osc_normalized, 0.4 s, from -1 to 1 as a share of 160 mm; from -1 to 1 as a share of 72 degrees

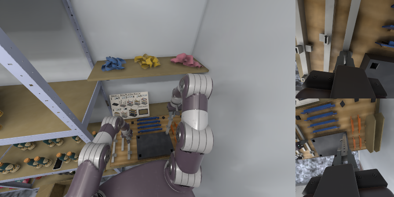R 404 -357 350, 0 0 -100, -18 -98 0, 19. L 481 13 44, 5 -1 -100, -18 -98 0, 10. Base. Camera 22 -29 976, 68 -23 -69, -32 -95 0

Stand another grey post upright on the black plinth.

[0.000, 0.002, -0.125, 0.000, 0.000, 0.000, 1.00, 0.000, 0.000, 0.000, 0.000, 0.000, 0.000, 1.00, 0.000, 0.000, 0.000]
